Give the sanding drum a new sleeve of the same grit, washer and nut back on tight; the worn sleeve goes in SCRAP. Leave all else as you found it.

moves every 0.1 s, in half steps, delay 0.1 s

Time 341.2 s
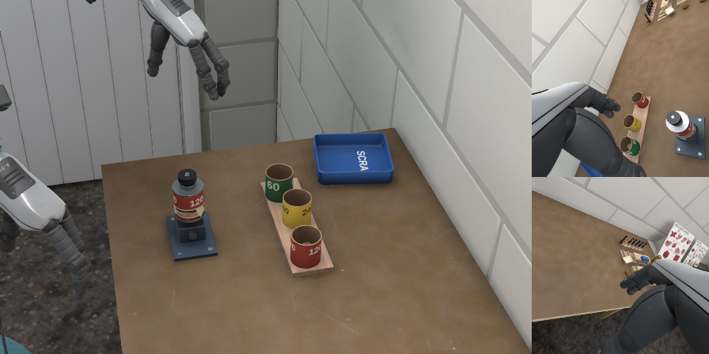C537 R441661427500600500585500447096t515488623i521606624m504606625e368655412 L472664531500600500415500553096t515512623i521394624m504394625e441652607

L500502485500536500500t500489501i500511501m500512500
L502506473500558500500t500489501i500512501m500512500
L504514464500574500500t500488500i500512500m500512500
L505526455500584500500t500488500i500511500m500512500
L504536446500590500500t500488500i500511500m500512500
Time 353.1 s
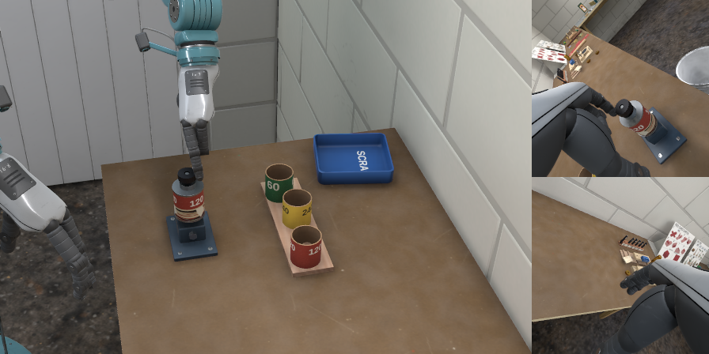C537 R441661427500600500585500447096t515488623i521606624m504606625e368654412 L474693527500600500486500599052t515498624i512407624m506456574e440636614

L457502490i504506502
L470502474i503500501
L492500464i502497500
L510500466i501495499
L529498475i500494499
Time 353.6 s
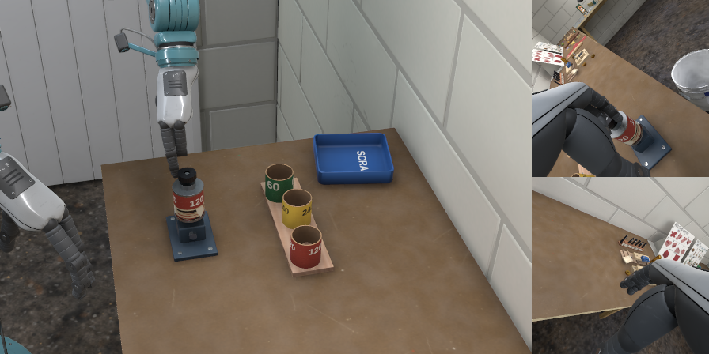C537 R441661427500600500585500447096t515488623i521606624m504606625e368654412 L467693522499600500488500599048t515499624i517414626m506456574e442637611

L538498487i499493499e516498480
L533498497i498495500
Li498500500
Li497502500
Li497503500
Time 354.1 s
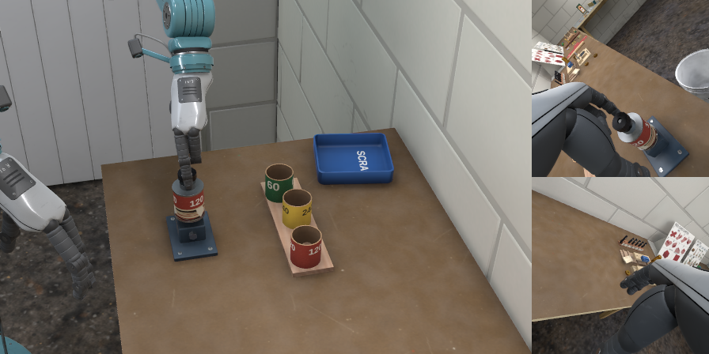C537 R441661427500600500585500447096t515488623i521606624m504606625e368655412 L473693519499600500488500599053t515499624i516404625m506456574e444637608

L502502504i498504500
L511502515i499505501
L518500527i500505501
L508500536i500507501
L492500538i501509501
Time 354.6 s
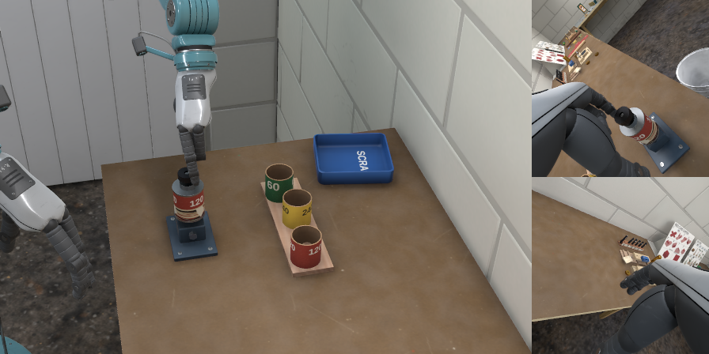C537 R441661427500600500585500447096t515488623i521606624m504606625e368655412 L475693522500600500487500599054t515499624i513403625m506456574e443636611

L475500528i503509501
L464500513i504506501
L463500494
L469500478i502499500
L487500469i500496500
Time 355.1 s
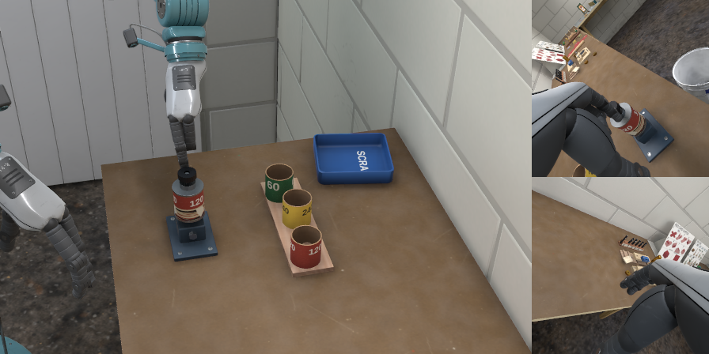C537 R441661427500600500585500447096t515488623i521606624m504606625e368655412 L468693526500600500487500599049t515499624i516414626m506456574e440635615

L503500464i500494500
L520498470i499494499
L534498482i498494499
L542498502i497496499
L536500520i497500500
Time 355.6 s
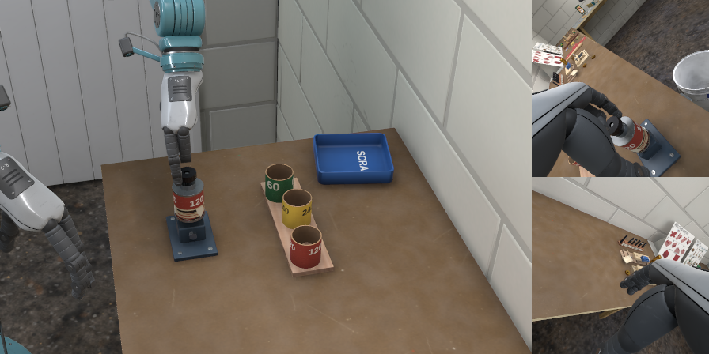C537 R441661427500600500585500447096t515488623i521606624m504606625e368655412 L471693519499600500488500599053t515499624i516405625m506456574e444637609

L520502533
L502500540i500505501
L483500542i501506501
L474500537i502507501
L499500518i503503501
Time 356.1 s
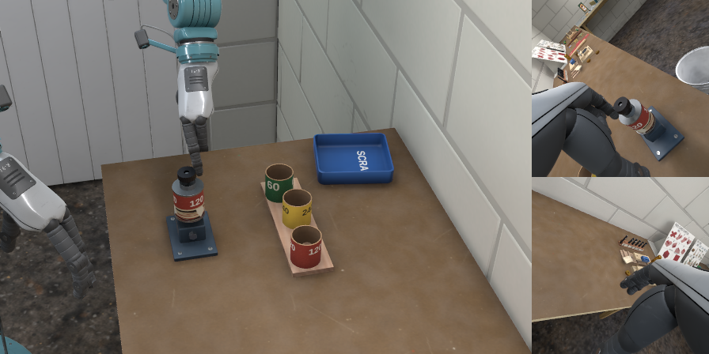C537 R441661427500600500585500447096t515488623i521606624m504606625e368655412 L473693528500600500487500599051t515498624i513408625m506456574e439635615

L533500497i502500500
L540502471i501499500
L523500451
L497500441e529504460
L478500438
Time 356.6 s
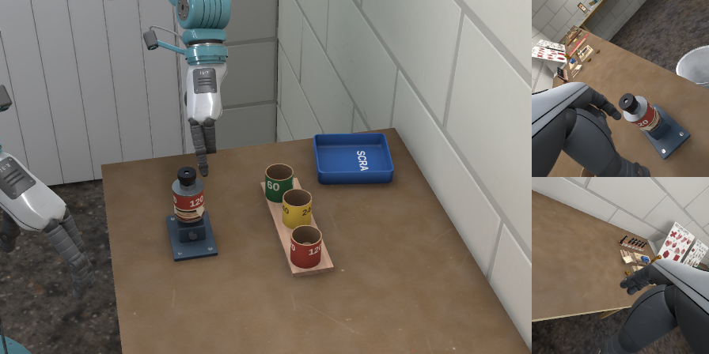C537 R441661427500600500585500447096t515488623i521606624m504606625e368655412 L478693522499600500487500599051t515499624i515409625m506456574e445637607

L474500448
L479500461
L489500479
hold
hold
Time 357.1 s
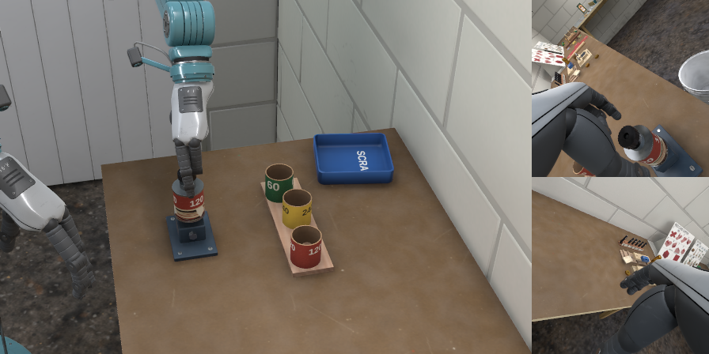C537 R441661427500600500585500447096t515488623i521606624m504606625e368655412 L473693511500600500487500599051t515499624i515409625m506456574e448638602

hold
L501502502t500496498i500506493
L501504502t500491492i500511484
L501510502t501487483i501512483
L500514500t500490485i501509489
L500516500t500490489i501510496
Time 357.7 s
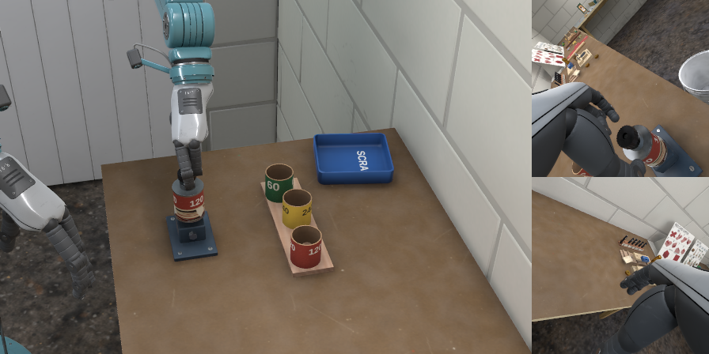C537 R441661427500600500585500447096t515488623i521606624m504606625e368655412 L473694512500600500487500599032t516487613i516422609m506456574e448639602

L500514500t501490496i501510499
L500508500t501490499i500505500
L500504500t501491500i500505500
Lt500501499i501502499
Lt500495497i502511495m500500498
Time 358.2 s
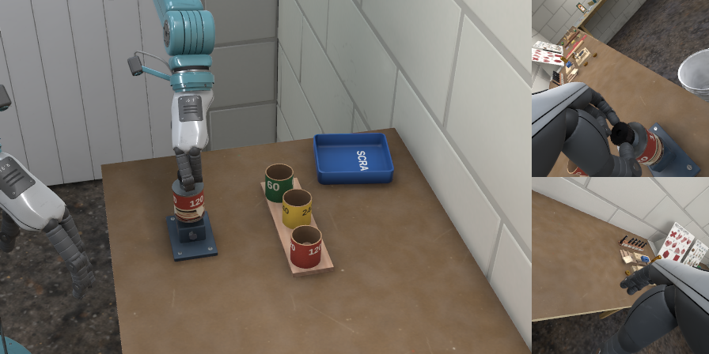C537 R441661427500600500585500447096t515488623i521606624m504606625e368655412 L473697512499600500487500599014t517474607i517432608m506456574e448640602

L500498500t501486493i503518490m500500497
L500496500t502478491i504522487
L500490500t502479491i504520488m500500497
L500486500t503477490i505523488m500500497
Lt502480491i503521489m500500497
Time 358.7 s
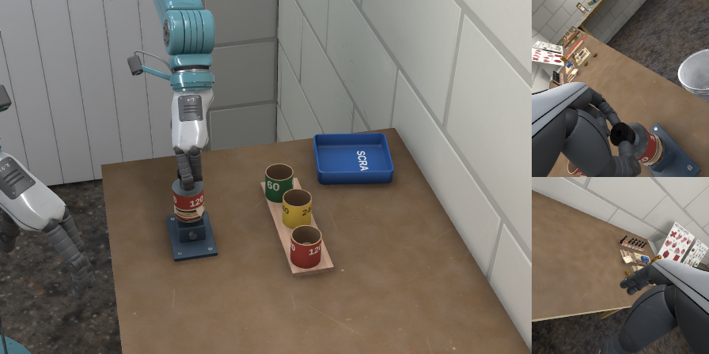C537 R441661427500600500585500447096t515488623i521606624m504606625e368655412 L473696511500600500487500599013t517473606i519435607m506456570e448639602

Lt502483492i503519490m501500497
Lt501486493i503516491m501500497
Lt500489495i502513494m500500497
L500498500t500492496i502510495m500500497
L500496500t500494497i502509496
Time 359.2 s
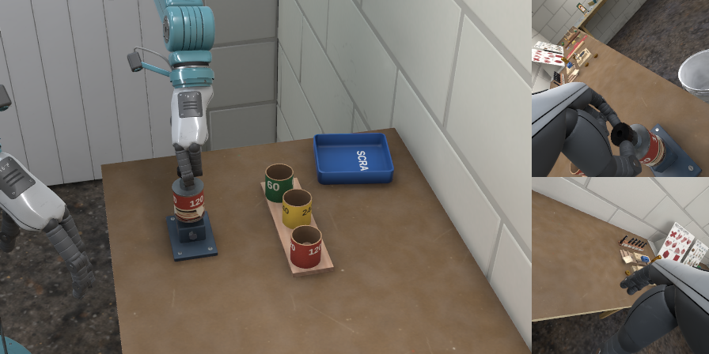C537 R441661427500600500585500447096t515488623i521606624m504606625e368655412 L473695511500600500487500599013t518474607i517435608m506456565e448639602

L500490500t499494497m500499498
L500486500t499495497i501508496
L501482502
L501472508500498500500t500496497
L505466517499494498500
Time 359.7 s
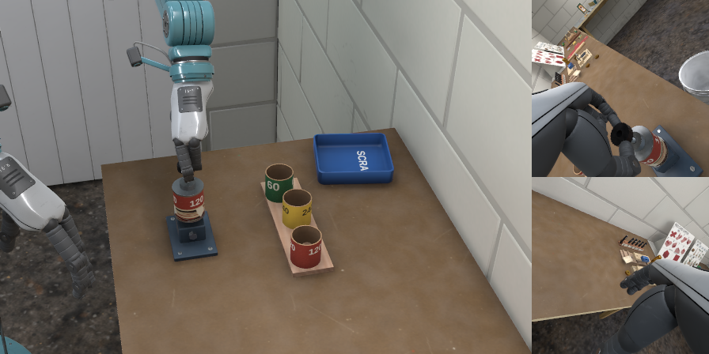C537 R441661427500600500585500447096t515488623i521606624m504606625e368655412 L473691512499600500487500599013t517473607i517435608m506455563e447638603

L515478541500492500500i501507497
L523500566500490500500
L527536580500490500500t499497498
L527566580500488500500
L522590569500488500500
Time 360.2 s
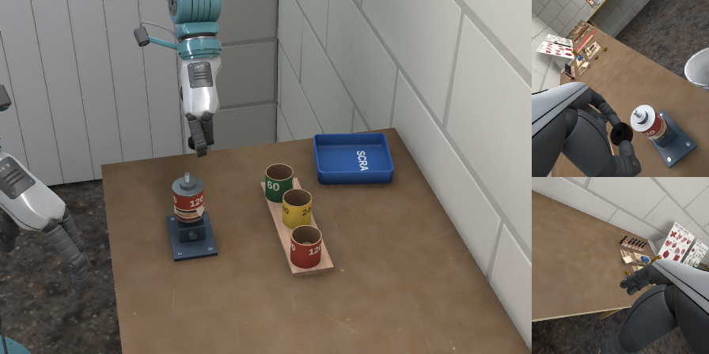C537 R441661427500600500585500447096t515488623i521606624m504606625e368655412 L478693526500600500479500598013t518473607i517435608m506455563e440636614

L518602553500488500500
L513606536500490500500
L507598523500490500500
L503578512502492499500e506514489
L502554506502492499500
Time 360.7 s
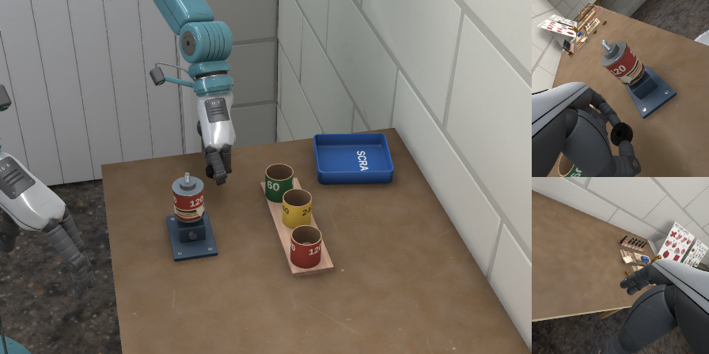C537 R441661427500600500585500447096t515488623i521606624m504606625e368655412 L482719538499600500469500595013t517473607i517435608m506455563e439642614

L502532499
L500522500
L500512500
L498508501
L500506500
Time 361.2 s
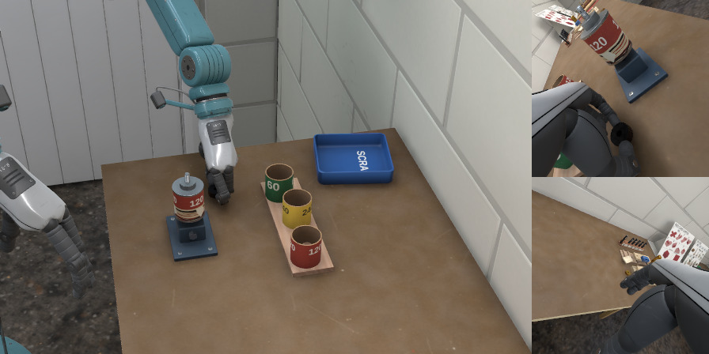C537 R441661427500600500585500447096t515488623i521606624m504606625e368655412 L482726538500600500467500594013t517473607i517435608m506455563e440643612

L500504500
hold
hold
Lt500499499i501504498
L500500500t501500500i500501500
Lt500501500i500499500
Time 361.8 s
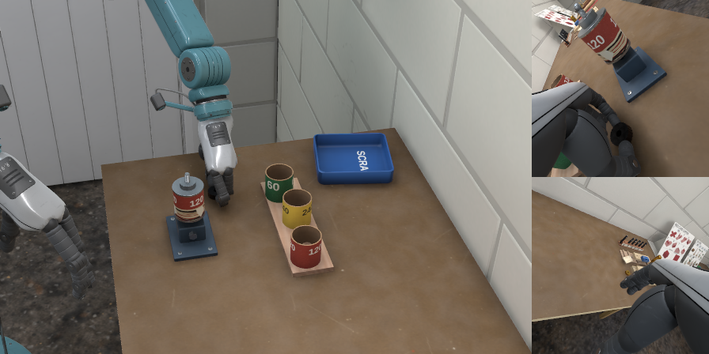C537 R441661427500600500585500447096t515488623i521606624m504606625e368655412 L482726538500600500467500594013t517473607i517435608m506455563e440644612

L500496500t500502500i500498500
L500486500t499503500i500498500
L500474500t499503500i499497500
L499458498500492500500t499507500i499492499m500501504
L498442496500484500500t499505500i499493499m500502507
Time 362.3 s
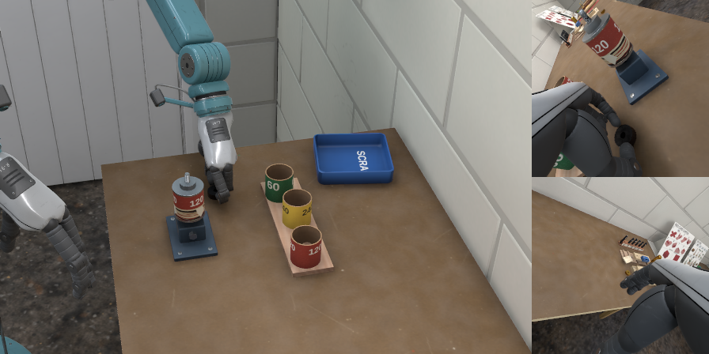C537 R441661427500600500585500447096t515488623i521606624m504606625e368655412 L482723538500600500466500594019t517477607i517431609m506455563e439641614

L496418486500478500500m500502508
L491402473500476500500i500499500m500500506
L483402449500474500500m500499504
L476414427498472501500m500499503
L473442414498472501500
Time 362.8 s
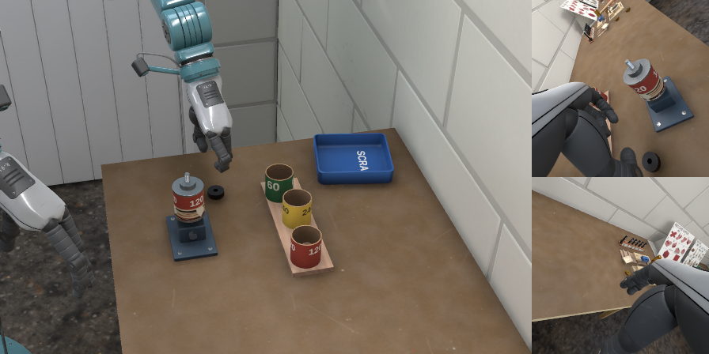C537 R441661427500600500585500447096t515488623i521606624m504606625e368655412 L479700530500600500447500585025t516481607i516425608m506457573e440637614

L470470411500474500500
L475496428500476500500
L485512452498480501500
L493518477e512508478
L498516494
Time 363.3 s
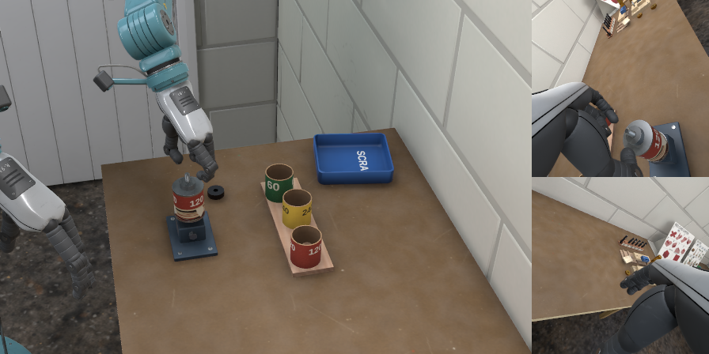C537 R441661427500600500585500447096t515488623i521606624m504606625e368655412 L473696512500600500431500572026t516481607i516425608m506456574e447641602

L500510500500500500500
hold
hold
hold
L498506501t501495500i501505500
L499510503
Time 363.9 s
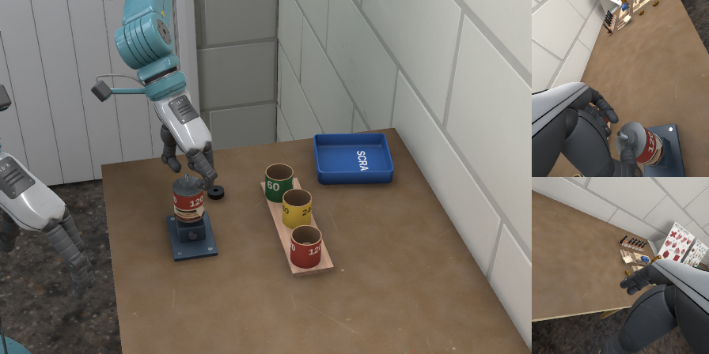C537 R441661427500600500585500447096t515488623i521606624m504606625e368655412 L473697512500600500431500572025t516481607i516425608m506456574e447642602

L501512502i501505500
L502510499i500505500
L499506498i500505500
L500504500t500498500i500505500
Lt500497500i500505500
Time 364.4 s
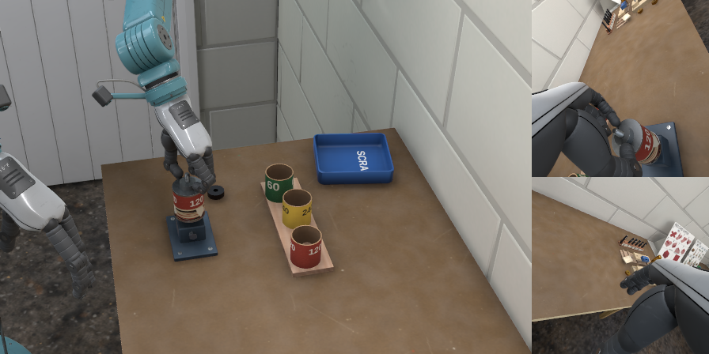C537 R441661427500600500585500447096t515488623i521606624m504606625e368655412 L473700512500600500431500572016t517476607i517434608m506456574e447643602

L500502500t501496500i501505500
L500502500t501496500i501505500
Lt500496500i500499500
Lt500500499i500502499
Lt500498498i501504498m500500498
Lt500496498i501507497m500500497
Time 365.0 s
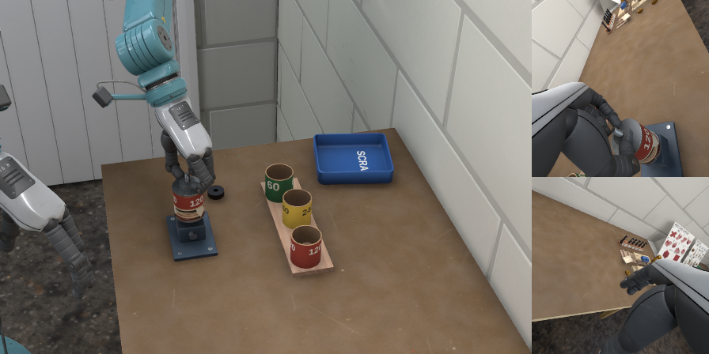C537 R441661427500600500585500447096t515488623i521606624m504606625e368655412 L473700512500600500431500572011t517472607i518437608m506456574e447643602

L500498500m500500497
L498494501t500495498i501507497m500500497
L500490500m500500497
L500486500m500500497
L500482500m500500497
